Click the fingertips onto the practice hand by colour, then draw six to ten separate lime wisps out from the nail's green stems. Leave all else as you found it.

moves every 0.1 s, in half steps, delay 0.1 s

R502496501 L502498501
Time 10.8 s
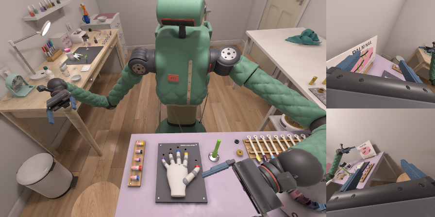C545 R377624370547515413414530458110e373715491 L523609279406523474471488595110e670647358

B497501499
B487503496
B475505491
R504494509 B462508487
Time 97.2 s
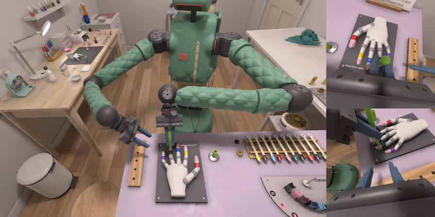C545 R474653351570571489484500401045e374645463 L498648343499578437400500501012e624611372

L507500504
L507500504
L506496501
L504490500
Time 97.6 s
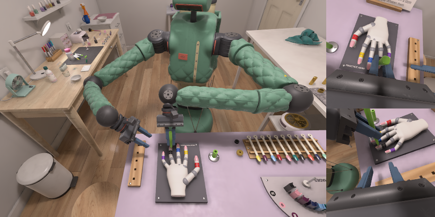C545 R474653351570571489484500401045e374645463 L498649343499578437400500501012e624612372

L496488502
L486490504
L486494504
L492498502
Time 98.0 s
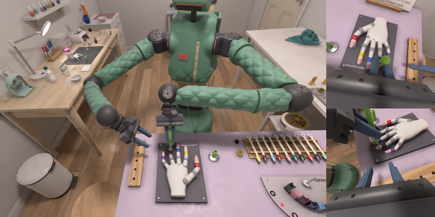C545 R474653351570571489484500401045e374645463 L497647343500578437400500501012e622611372

L499504502
L503506502
L506504501
hold
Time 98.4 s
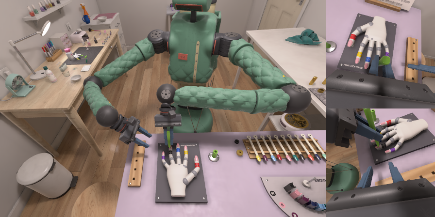C545 R474653351570571489484500401045e374645463 L496649343499578437400500501012e622612372

L504498500
L506498501
L506494501
L504490500
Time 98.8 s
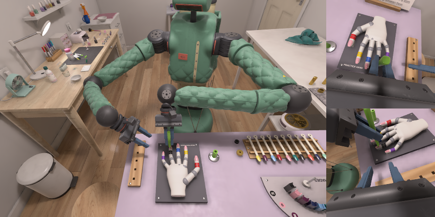C545 R473653351570571489484500401045e374645463 L497649343499578437400500501012e623612372

L502478501
L499468502
L501472503
L501484503
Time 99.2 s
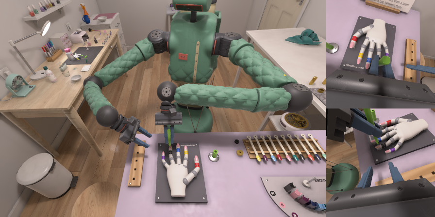C545 R474653351570571489484500401045e374645463 L497644343499578437400500501012e622610372

L502492501
hold
hold
hold
L503504499
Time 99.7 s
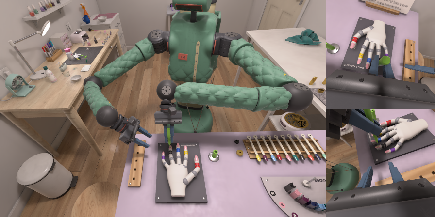C545 R474653351570571489484500401045e374645463 L497643343499578437400500501012e622609372

L505512499
L506516497
L506514497
L504510498
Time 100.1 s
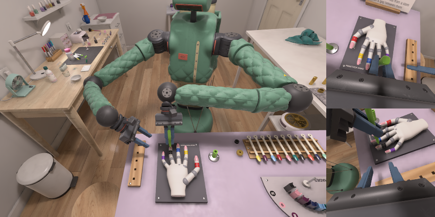C545 R474653351570571489484500401045e374645463 L497646342499578437400500501012e623611372

L503506499
L502502501
L502502501
L503502502
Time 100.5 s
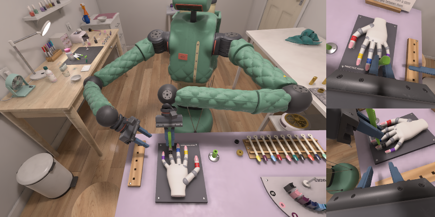C545 R474653351570571489484500401045e374645463 L497648342499578437400500501012e623612372

L503502502
hold
L499498502
hold
L498498503
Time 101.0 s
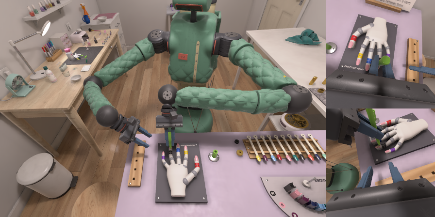C545 R474653351570571489484500401045e374645463 L497649342499578437400500501012e623612372

L499496502e492502498
L498492503e494500499
L502490513e494502499
L505492524e500504500
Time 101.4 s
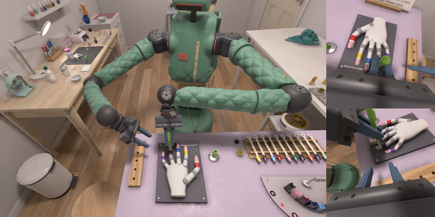C545 R474653351570571489484500401045e374645463 L497648342499578437400500501012e622611372

L506496522e498506499
L504498514e500506500
L503500506
L502504504
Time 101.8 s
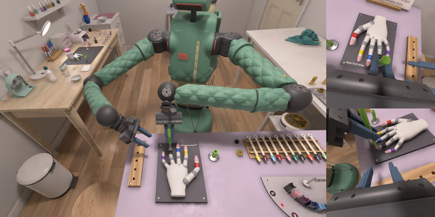C545 R474652351570571489484500401045e374645463 L497647346499578437400500501012e623611372

L502500501
L502502501
hold
hold
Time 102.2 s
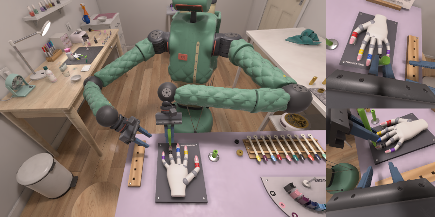C545 R474653351570571489484500401045e374646463 L497649346499578437400500501012e623611372

L499500502
hold
L497498501
L497492501
L501478503
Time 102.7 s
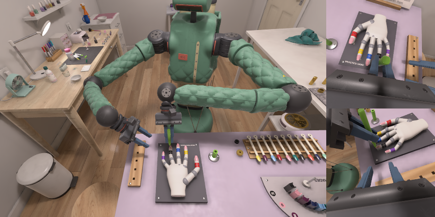C545 R474653351570571489484500401045e374646463 L496649346499578437400500501012e622611372

L503464502
L503470502
L502482501
hold
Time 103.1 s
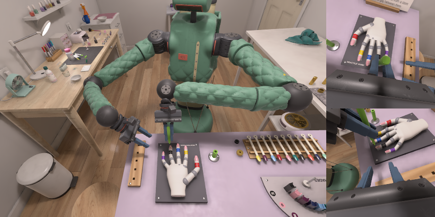C545 R474653351570571489484500401045e374646463 L496644346499578437400500501012e622609372

hold
hold
L520486498
L538474494
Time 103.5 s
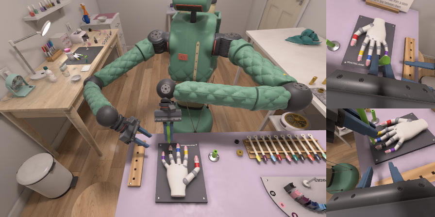C545 R474653351570571489484500401045e374646463 L497643346500578437400500501012e623609372

L560468488
L574474485
L588484479e580502521
L599492477e592500528
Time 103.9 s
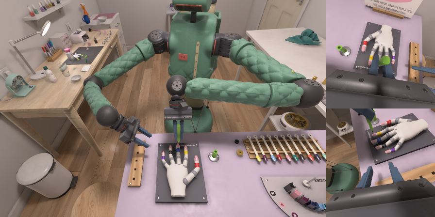C545 R474653351570571489484500401045e374646463 L509638343499578437400500501012e632607374

L603496479
L606496476
L603494479
L598498478
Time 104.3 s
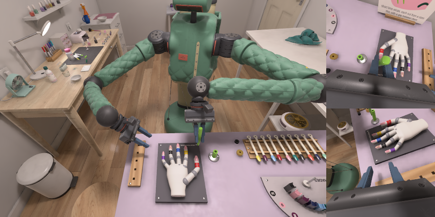C545 R474653351570571489484500401045e374646463 L530638338499578437400500502012e653607381

L583506481e570512536
L564514486e555508529
L536524493
L514532499
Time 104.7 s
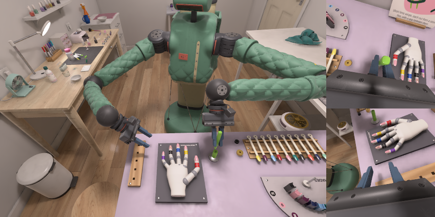C545 R474653351569571489484500401045e374645463 L546640334499578437400500501012e669609389

L499530502
L499528502
L501526503
L501528503
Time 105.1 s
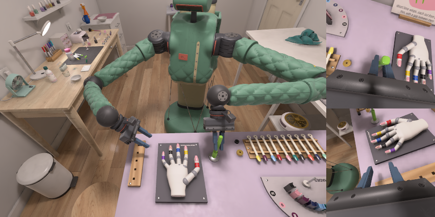C545 R474653351570571489484500401045e374646462 L546647334499578437400499502012e671612390

L503524502
L503516502
L503508502
hold
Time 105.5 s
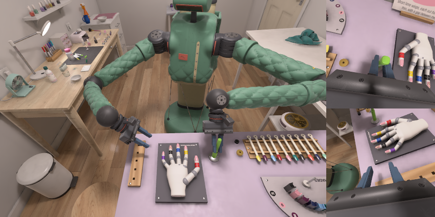C545 R474653351570571489484500401045e374646463 L546652334499578437400500502012e671615390

hold
L503498502
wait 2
R494488503500500500540 L503498502500500500524
R488478505500500500540 L504496505
R484470504500500500540 L504488521
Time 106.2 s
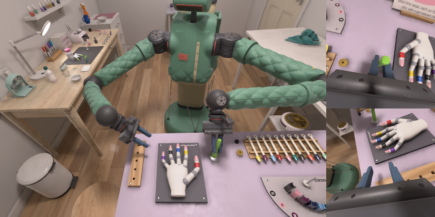C545 R473652351570571489484500401045e374645463 L546652334498578437400499502014e671615390

R484468504500500500540 L504476541499500497540
R481462505500500500540 L505460556501500498540e501482498
R478458506500500500523 L510442559500500500540e504472505
R477456508 L519420548500500500534
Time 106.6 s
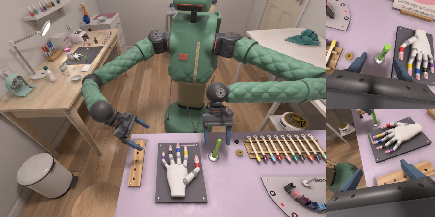C545 R469645352570571489484500401110e372642464 L547646342499578437400500502086e672613391

R477458508 L525408533
R479460504 L525408521
R482464503 L523420516
R484470504 L518434513e508474507
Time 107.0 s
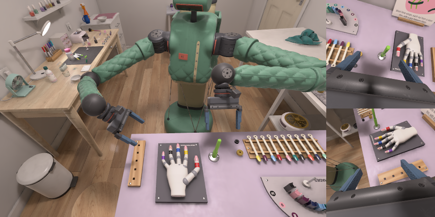C545 R464636353570571489484500401110e371638465 L553627349499578437400500502110e677604394

R488474505 L513448510
R494484503 L508470507
L504488505
hold
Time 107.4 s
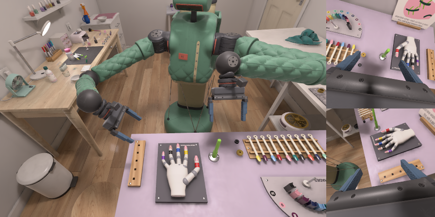C545 R462633353570571489484500401110e370637465 L554621350499578437400500502110e678601396

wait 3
L499496502
hold
L498498503
hold
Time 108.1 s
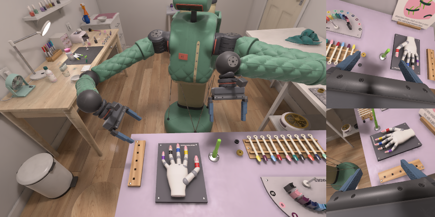C545 R462633353570571489484500401110e370637465 L554621350499578437400500502110e678601396

hold
hold
hold
hold
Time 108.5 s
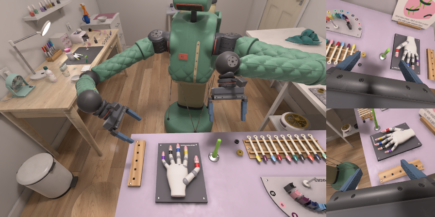C545 R462633353570571489484500401110e370637465 L554621350499578437400500502110e678601395

hold
hold
hold
hold
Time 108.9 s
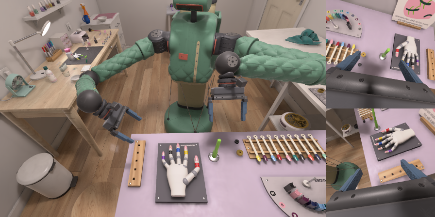C545 R462633353570571489484500401110e370637465 L554621350499578437400500502110e678601395

done
